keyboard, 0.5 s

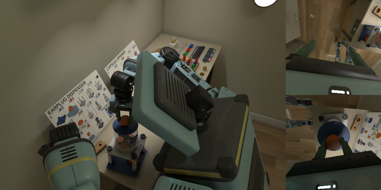R -74 751 749, 1 100 0, -99 1 16, 43. L -199 691 416, 0 100 1, 42 -1 91, 110. Base. Camera 1048, 0 63 78, 100 -1 0

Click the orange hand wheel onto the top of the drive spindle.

R> d1 r16 w1 z13
